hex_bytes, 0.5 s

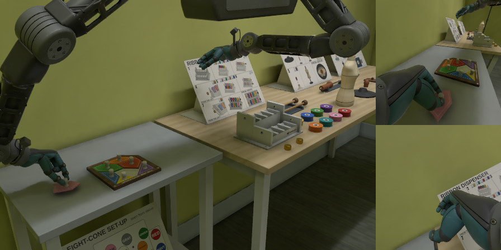R 53 305 1433, -83 54 -15, -19 0 98, 50, tips 15 14 124, 21 79 125, 4 79 126, -12 80 122. L -390 541 936, 52 85 -7, -14 0 -99, 4, tips 15 -33 124, 16 -58 126, 7 -45 63, -10 -43 56. Base. Camera 580, -1 37 93, 100 2 0

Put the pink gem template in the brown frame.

8008008008008008007B680080080080080080080080080080080080096779270A94D80F5D7FFF800800800800800800800800800800800800800800800
